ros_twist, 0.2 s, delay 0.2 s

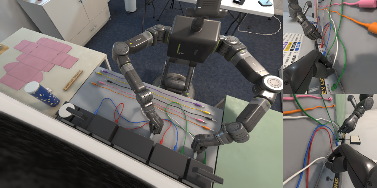R 698 -86 36, 66 -7 -75, 11 99 0, 0, tips 17 39 125, 17 57 125, 6 44 74, -10 41 66, -22 39 59. L 725 161 35, 66 -8 -75, 11 99 0, 0, tips 16 -37 126, 17 -52 126, 6 -44 72, -10 -40 64, -21 -39 58. Base. Camera 871 -75 789, -46 -18 -87, -31 95 -3

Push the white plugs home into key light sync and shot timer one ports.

right_twist: {linear: {x: 0.041, y: -0.004, z: -0.006}, angular: {x: 0.00, y: 0.00, z: 0.00}}
right_gripper: {position: 0.000}
right_thumb: {thumb_x: 0.000, thumb_y: 0.000, thumb_z: 0.000}
right_index: {index_x: 0.000, index_y: 0.000, index_z: 0.000}
right_middle: {middle_x: 0.000, middle_y: 0.001, middle_z: -0.012}
right_ring: {ring_x: 0.000, ring_y: -0.001, ring_z: -0.013}
right_little: {little_x: 0.003, little_y: 0.000, little_z: -0.007}
left_twist: {linear: {x: 0.040, y: -0.003, z: -0.003}, angular: {x: 0.00, y: 0.00, z: 0.00}}
left_gripper: {position: 0.000}
left_thumb: {thumb_x: 0.000, thumb_y: 0.000, thumb_z: 0.000}
left_index: {index_x: 0.000, index_y: 0.005, index_z: -0.004}
left_middle: {middle_x: 0.000, middle_y: 0.000, middle_z: 0.000}
left_ring: {ring_x: 0.000, ring_y: 0.000, ring_z: 0.000}
left_little: {little_x: 0.000, little_y: 0.000, little_z: 0.000}
cmd_vel: {linear: {x: 0.000, y: 0.000}, angular: {z: 0.00}}
